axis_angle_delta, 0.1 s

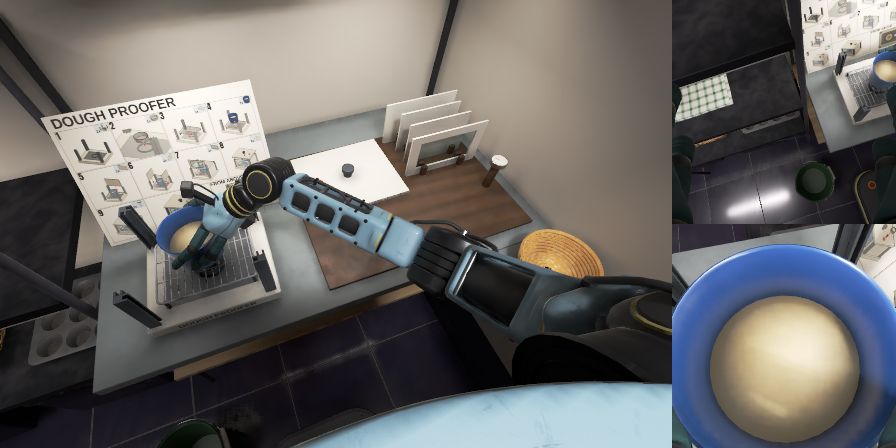R 534 125 141, 17 76 -62, 98 -22 0, 112, tips 18 -65 130, 19 65 130, -19 55 132, -19 -55 131. L 331 466 657, 72 -12 -68, -28 -95 -13, 112, tips 19 66 131, 19 -66 131, -19 -66 131, -19 66 131. Base. Head -20 54. Camera 123 -21 656, 55 -20 -81, -34 -94 0

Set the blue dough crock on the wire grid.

right position: 0.0 0.2 -1.0; rotation: -0.69 0.64 0.32 0.2; gripper: 9.9; thumb: 0.0 1.4 0.4; index: 0.1 -2.6 0.5; middle: 0.1 -3.9 -0.1; ring: 0.0 4.0 -0.2
left position: -0.1 -0.1 0.1; rotation: 0.52 -0.82 -0.25 0.1
